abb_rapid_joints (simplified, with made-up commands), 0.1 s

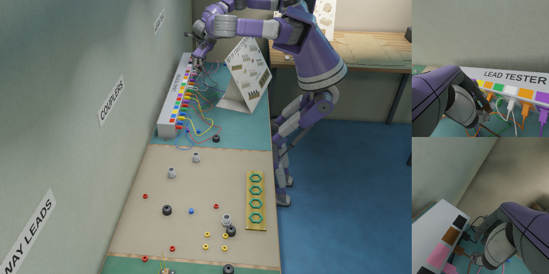R joints 119 9 -115 72 78 -98 143, 569 -95 101, 0 -1 -100, 18 -98 0, 21, tips 15 29 124, 24 64 125, 6 64 125, -10 40 66. L joints 131 38 -117 116 68 -97 138, 489 194 157, 1 1 -100, -50 -87 -1, 8, tips 16 -35 125, 24 -58 126, 5 -58 125, -10 -43 55. Torso joints 430. Base. Camera 3 1767 966, 22 -77 -60, -96 -27 -1
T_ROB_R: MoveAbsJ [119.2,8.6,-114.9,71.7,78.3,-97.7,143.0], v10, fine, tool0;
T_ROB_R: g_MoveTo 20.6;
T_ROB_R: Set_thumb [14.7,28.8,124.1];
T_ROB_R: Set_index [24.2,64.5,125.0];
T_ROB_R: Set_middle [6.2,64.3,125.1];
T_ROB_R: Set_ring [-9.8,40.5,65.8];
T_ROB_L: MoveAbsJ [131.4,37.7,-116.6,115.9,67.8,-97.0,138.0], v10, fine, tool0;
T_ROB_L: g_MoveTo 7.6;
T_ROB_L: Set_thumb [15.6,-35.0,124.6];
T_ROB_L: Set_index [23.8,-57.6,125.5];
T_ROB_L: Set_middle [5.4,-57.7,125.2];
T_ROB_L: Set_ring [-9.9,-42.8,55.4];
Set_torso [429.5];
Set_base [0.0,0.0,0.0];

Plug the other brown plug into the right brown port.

T_ROB_R: MoveAbsJ [122.5,13.3,-115.6,80.7,76.1,-97.2,140.7], v400, fine, tool0;
T_ROB_R: g_MoveTo 20.4;
T_ROB_R: Set_thumb [14.8,28.9,124.1];
T_ROB_R: Set_index [24.2,64.4,125.0];
T_ROB_R: Set_middle [6.2,64.8,125.0];
T_ROB_R: Set_ring [-9.9,40.5,65.9];
T_ROB_L: MoveAbsJ [131.4,36.5,-116.5,114.8,68.9,-97.5,139.5], v50, fine, tool0;
T_ROB_L: g_MoveTo 0.0;
T_ROB_L: Set_thumb [18.9,-55.4,117.4];
T_ROB_L: Set_index [21.7,-46.7,121.5];
T_ROB_L: Set_middle [5.1,-48.4,120.8];
T_ROB_L: Set_ring [-9.8,-42.0,55.9];
Set_torso [428.5];
Set_base [0.1,0.0,0.0];
